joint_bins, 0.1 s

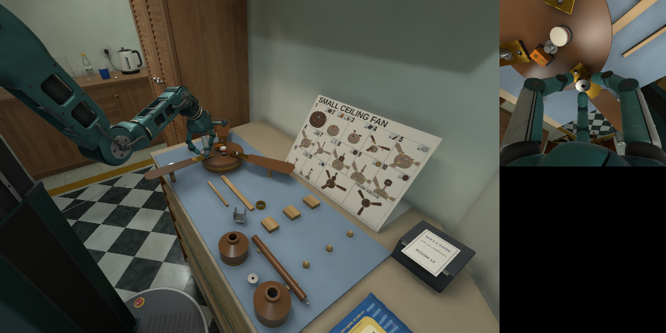R joints -63 15 87 -9 -63 -167, 299 403 92, 0 1 -100, -63 -78 -1, 33, tips 0 -25 153, 21 12 153, -21 12 152. Torso joints 838. Base. Camera 441 -378 566, 3 81 -58, 100 -6 -2

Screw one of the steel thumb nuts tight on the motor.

128 128 128 128 128 128 41 128 130 128 126 127 128 129 127 128 128 128 128 128
